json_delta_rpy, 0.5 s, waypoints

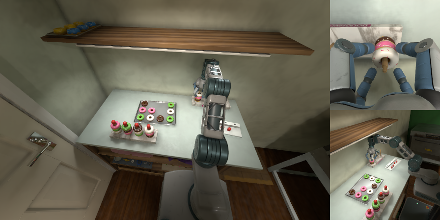R 767 -14 114, 14 -1 -99, 71 70 9, 64, tips 0 -42 157, 43 0 157, 0 42 157, -41 0 157. Base. Camera 18 174 708, 66 9 -75, 14 -99 0

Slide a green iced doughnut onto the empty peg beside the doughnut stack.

{"arm": {"position": {"x": -5.2, "y": 45.1, "z": 51.9}, "rotation": {"roll": 0.1, "pitch": -1.0, "yaw": 0.5}, "grip": 0.52, "thumb": {"thumb_x": 0.0, "thumb_y": -9.6, "thumb_z": 0.9}, "index": {"index_x": 8.1, "index_y": 0.0, "index_z": -0.2}, "middle": {"middle_x": 0.0, "middle_y": 9.1, "middle_z": 1.0}, "ring": {"ring_x": -10.5, "ring_y": 0.0, "ring_z": -0.2}}}
